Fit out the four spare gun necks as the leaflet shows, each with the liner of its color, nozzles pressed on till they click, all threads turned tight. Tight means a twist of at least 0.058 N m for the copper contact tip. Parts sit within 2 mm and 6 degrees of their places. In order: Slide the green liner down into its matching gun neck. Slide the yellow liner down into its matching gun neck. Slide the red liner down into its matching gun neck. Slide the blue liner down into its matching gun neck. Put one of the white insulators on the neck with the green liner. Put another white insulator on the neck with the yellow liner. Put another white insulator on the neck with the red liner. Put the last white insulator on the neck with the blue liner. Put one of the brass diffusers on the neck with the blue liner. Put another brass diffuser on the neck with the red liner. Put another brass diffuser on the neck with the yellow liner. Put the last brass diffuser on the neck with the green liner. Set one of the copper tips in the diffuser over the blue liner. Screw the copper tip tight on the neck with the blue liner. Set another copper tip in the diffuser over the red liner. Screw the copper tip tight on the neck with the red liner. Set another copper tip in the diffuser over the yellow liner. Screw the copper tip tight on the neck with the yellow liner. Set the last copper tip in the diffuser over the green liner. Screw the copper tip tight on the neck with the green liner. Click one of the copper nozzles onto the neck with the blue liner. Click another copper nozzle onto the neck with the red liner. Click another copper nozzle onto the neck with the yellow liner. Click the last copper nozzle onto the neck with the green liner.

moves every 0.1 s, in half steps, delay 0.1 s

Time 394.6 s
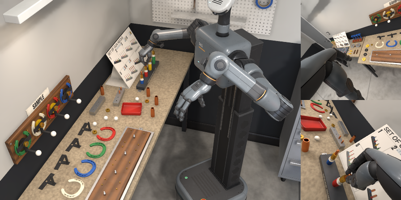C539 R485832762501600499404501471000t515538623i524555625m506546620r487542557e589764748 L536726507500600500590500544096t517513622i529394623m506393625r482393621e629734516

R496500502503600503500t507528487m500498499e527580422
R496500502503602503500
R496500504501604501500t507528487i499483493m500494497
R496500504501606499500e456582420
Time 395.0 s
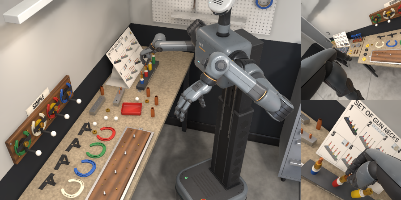C539 R485833761499600499410500544000t512539622i524553625m506548621r487542557e595781732 L537726506500600500590500544096t517513622i529394623m506393625r482393621e629734516

R499500504501606499500
R499500504503606500500e425554451
R500498506503606500500
R502498504501606499500e398538461
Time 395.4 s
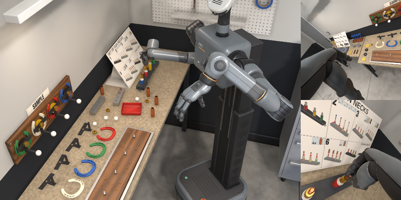C539 R484833761499600499468501595000t509540622i524550624m506549622r487542557e583796716 L536726506500600500590500544096t517513622i529394623m506393625r482393621e629734516

R502498504501604499500
R503498503501584499500 L500500503
R503498503501556499500t511528487i499486493m500490495
R504498504499530499500
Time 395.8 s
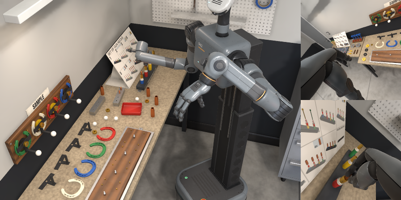C539 R484833761499600500533500594000t509540622i524549624m506551622r487542557e562802708 L536726507500600500590500544096t517513622i529394623m506393625r482393621e629734516

R503498503 L506498500
R504498501
hold
Rt512527488i499486494
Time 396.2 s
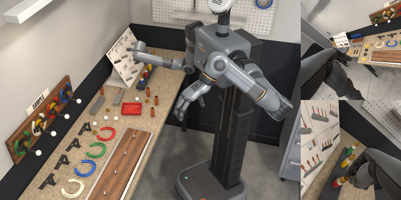C539 R484833761499600500541501591000t508541621i524549624m506551622r487542557e557803707 L536726507500600500590500544096t517513622i529394623m506393625r482393621e629734516

Rt511521492i499491496m500493497r500500501
R506496503t508506498i500504500m500503500r500499505
Rt508492501i501513500m500511502r500500507
R504496504t508489502i501515502m500513503r500499505
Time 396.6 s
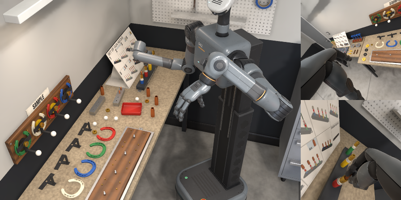C539 R484833761500600499541501591000t509540622i524551624m506553622r487541560e557803707 L536726506500600500590500544096t517513622i529394623m506393625r482393621e629734516

Rt507488502i501515501m500513503r500499505
Rt502494501m500508502
Rt500499500i500501499m500501500
hold
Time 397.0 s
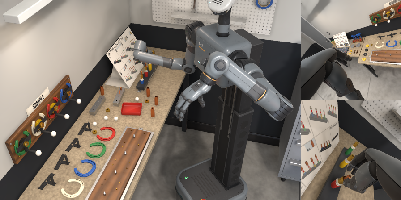C539 R485832762500600499541501591021t518529624i525566625m506566625r487540566e557803707 L536726507500600500590500544096t517513622i529394623m506393625r482393621e629734516

Ri500498500
Rm500499500
R500498497 L503500500
R501482499 L501498501
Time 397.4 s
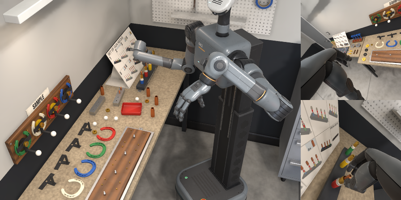C539 R484832762500600499541501591019t517530623i525564624m506564625r487541566e557803707 L536726506500600500590500544096t517513622i529394623m506393625r482393621e629734516

R500464500500498500500
R494456495500486497500
R488460486498474496500e505494521
R477470474500468494500
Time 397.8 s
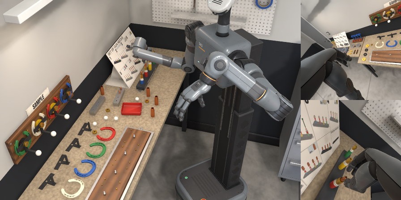C539 R484825761501600499534500594018t517530623i525564624m506564625r487541566e557802708 L536726507500600500590500544096t517513622i529394623m506393625r482393621e629734516

R466482461498466493500
R454496450498466493500
R445504442500466494500
R442512436500466494500
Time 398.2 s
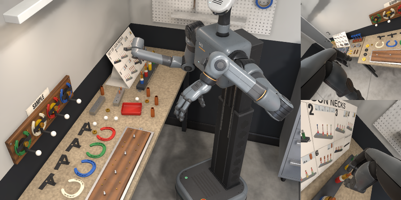C539 R476822752506600500510500600018t517530623i525564624m506564625r487541566e556801711 L536726507500600500590500544096t517513622i529394623m506393625r482393621e629734516

R443518435500466494500e477498498
R444520436498466496500e477498498
R446520438498466496500e474498496 L501500501
R444522436500468494500e471498493
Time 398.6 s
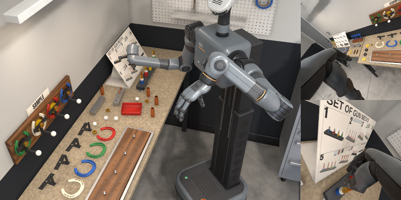C539 R463825738511599502484500599018t517530623i525564624m506564625r487541566e551801710 L536726506500600500590500544096t517513622i529394623m506393625r482393621e629734516

R443524435501468496500
R442522436501466496500
R444522436503466494500
R447522439503466494500
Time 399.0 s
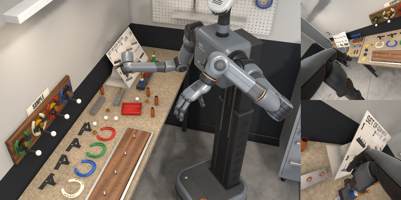C539 R451830724514599507459500591018t517530623i525564624m506564625r487541566e544801708 L536726507500600500590500544096t517513622i529394623m506393625r482393621e629734516

R450524442501466496500
R458526451503466497500
R468530463503466497500
R480532477501474499500
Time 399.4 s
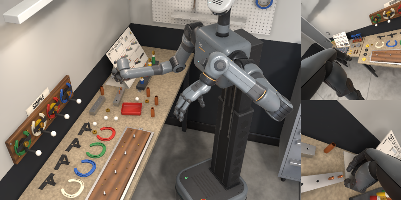C539 R440836712515598513437499578018t517530623i525564624m506564625r487541566e537800706 L536726507500600500590500544096t517513622i529394623m506393625r482393621e629734516

R492532490501482499500
R499522499501490499500
R501508501500496500500
hold
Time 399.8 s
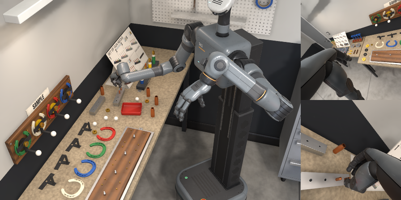C539 R439841710515598516428500570018t517530623i525564624m506564625r487541566e538799706 L536726507500600500590500544096t517513622i529394623m506393625r482393621e629734516

hold
R502514504
R503530508e506498508
R505540507
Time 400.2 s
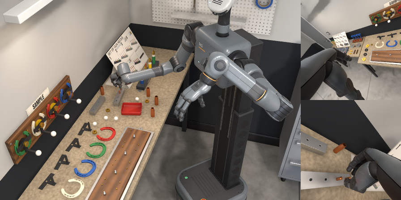C539 R439844710515598516428500570018t517530623i525564624m506564625r487541566e538799707 L536726507500600500590500544096t517513622i529394623m506393625r482393621e629734516

R502542504
R501538501
R500530500t500502500i500498500m500497500
R501518499t500504500i500496500m500495500
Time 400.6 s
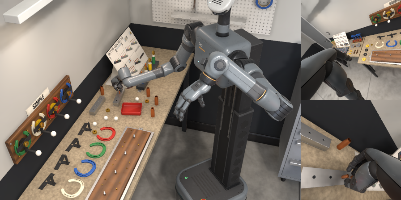C539 R439852711515598516428500570018t517530623i525564624m506564625r487541566e539799707 L536726507500600500590500544096t517513622i529394623m506393625r482393621e629734516

Rt500504500i500496500m500495500
R500502500t500504500i500495500m500495500
Rt500504500i500495500m500495500
Rt500504500i500495500m500495500
